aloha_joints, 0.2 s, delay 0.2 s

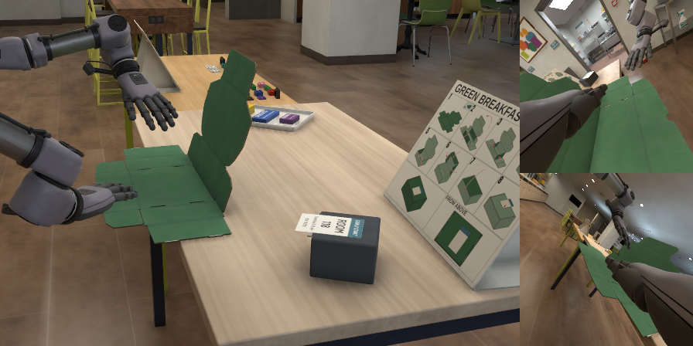R joints -52 14 105 101 -35 -114, 92 -165 822, 27 28 -92, 63 67 39, 29, tips 56 104 74, 30 143 97, 5 153 102, -20 144 97, -45 123 84. L joints -20 -4 121 39 -91 -75, 273 129 919, 1 -11 -99, -21 97 -11, 29, tips 56 -104 74, 30 -143 97, 5 -153 102, -20 -144 98, -44 -122 85. Torso joints 628. Base. Camera -125 -1248 1345, 44 83 -35, 89 -46 1
[-0.355, -0.063, 2.108, 0.681, -1.592, -1.314, 0.30, 0.056, -0.104, 0.074, 0.030, -0.143, 0.097, 0.005, -0.153, 0.102, -0.020, -0.144, 0.098, -0.044, -0.122, 0.085, -0.909, 0.248, 1.832, 1.755, -0.619, -1.986, 0.31, 0.056, 0.104, 0.074, 0.030, 0.143, 0.097, 0.005, 0.153, 0.102, -0.020, 0.144, 0.097, -0.045, 0.123, 0.084, 0.628, 0.000, 0.000, 0.000]

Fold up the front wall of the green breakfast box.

[-0.353, -0.066, 2.106, 0.682, -1.592, -1.315, 0.30, 0.056, -0.104, 0.074, 0.031, -0.143, 0.097, 0.005, -0.153, 0.102, -0.020, -0.144, 0.098, -0.044, -0.122, 0.085, -0.908, 0.252, 1.833, 1.756, -0.615, -1.985, 0.30, 0.056, 0.104, 0.075, 0.030, 0.143, 0.097, 0.005, 0.153, 0.102, -0.020, 0.144, 0.097, -0.044, 0.124, 0.084, 0.628, -0.012, 0.087, -0.174]
